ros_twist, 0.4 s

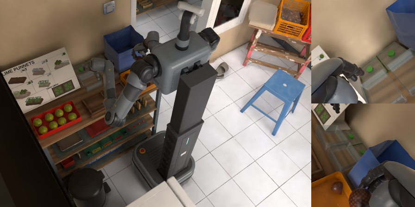R 411 3 195, -16 -1 -99, 89 43 -15, 39, tips 16 19 123, 26 73 124, 6 75 124, -14 42 56. L 464 317 189, 0 -1 -100, -100 -2 0, 96, tips 17 13 122, 29 -106 123, 6 -107 125, -18 -107 121. Base. Camera -754 814 1726, 43 -37 -82, -57 -82 7

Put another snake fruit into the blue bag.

right_twist: {linear: {x: 0.168, y: -0.014, z: 0.128}, angular: {x: 0.05, y: 0.04, z: -0.71}}
right_gripper: {position: 0.024}
right_thumb: {thumb_x: 0.000, thumb_y: 0.000, thumb_z: 0.000}
right_index: {index_x: 0.000, index_y: 0.000, index_z: 0.000}
right_middle: {middle_x: 0.000, middle_y: 0.000, middle_z: 0.000}
right_ring: {ring_x: 0.000, ring_y: 0.000, ring_z: 0.000}
left_twist: {linear: {x: 0.000, y: 0.000, z: 0.000}, angular: {x: 0.00, y: 0.00, z: 0.00}}
left_gripper: {position: 0.096}
left_thumb: {thumb_x: 0.000, thumb_y: 0.000, thumb_z: 0.000}
left_index: {index_x: 0.000, index_y: 0.000, index_z: 0.000}
left_middle: {middle_x: 0.000, middle_y: 0.000, middle_z: 0.000}
left_ring: {ring_x: 0.000, ring_y: 0.000, ring_z: 0.000}
cmd_vel: {linear: {x: 0.000, y: 0.000}, angular: {z: 0.000}}
